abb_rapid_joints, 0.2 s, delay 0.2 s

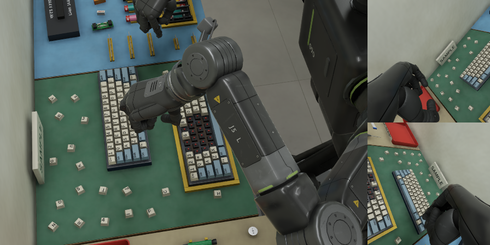R joints 116 61 -94 125 89 -64 32, 414 -164 197, 0 0 -100, 81 59 0, 0, tips 21 44 81, 17 48 125, 6 44 74, -10 41 66, -23 39 60. L joints 109 47 -69 109 85 -91 44, 465 160 301, -1 0 -100, -95 31 1, 15, tips 17 -26 107, 17 -69 108, 6 -44 75, -10 -41 66, -22 -39 60. Torso joints 261. Base. Camera 499 738 1115, -9 -57 -82, -99 17 -1
T_ROB_R: MoveAbsJ [116.3,61.2,-94.5,125.4,89.0,-63.9,31.9], vmax, fine, tool0;
T_ROB_R: g_MoveTo 0.0;
T_ROB_R: Set_thumb [20.9,44.1,80.6];
T_ROB_R: Set_index [17.5,48.2,124.7];
T_ROB_R: Set_middle [6.3,43.7,74.1];
T_ROB_R: Set_ring [-10.3,40.6,66.4];
T_ROB_R: Set_little [-22.6,39.1,60.2];
T_ROB_L: MoveAbsJ [109.4,47.1,-69.5,108.7,84.8,-90.6,44.4], vmax, fine, tool0;
T_ROB_L: g_MoveTo 15.4;
T_ROB_L: Set_thumb [17.0,-25.8,106.6];
T_ROB_L: Set_index [17.0,-68.9,108.0];
T_ROB_L: Set_middle [6.0,-43.5,74.8];
T_ROB_L: Set_ring [-9.6,-40.5,66.4];
T_ROB_L: Set_little [-21.7,-38.9,59.7];
Set_torso [261.1];
Set_base [0.0,0.0,0.0];

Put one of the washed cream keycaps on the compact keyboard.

T_ROB_R: MoveAbsJ [114.8,60.8,-93.7,129.2,90.0,-61.9,29.2], vmax, fine, tool0;
T_ROB_R: Set_thumb [21.1,44.4,80.7];
T_ROB_R: Set_index [17.4,48.7,124.9];
T_ROB_R: Set_middle [6.2,43.5,74.4];
T_ROB_R: Set_ring [-10.3,40.3,66.5];
T_ROB_R: Set_little [-22.4,38.6,60.4];
T_ROB_L: MoveAbsJ [100.2,41.5,-72.4,106.5,78.5,-80.3,38.0], vmax, fine, tool0;
T_ROB_L: g_MoveTo 12.4;
T_ROB_L: Set_thumb [17.0,-24.9,105.6];
T_ROB_L: Set_index [17.3,-63.8,106.7];
T_ROB_L: Set_middle [6.0,-43.5,73.7];
T_ROB_L: Set_ring [-9.6,-40.6,66.2];
T_ROB_L: Set_little [-21.1,-38.9,59.1];
Set_base [-0.1,0.0,0.0];
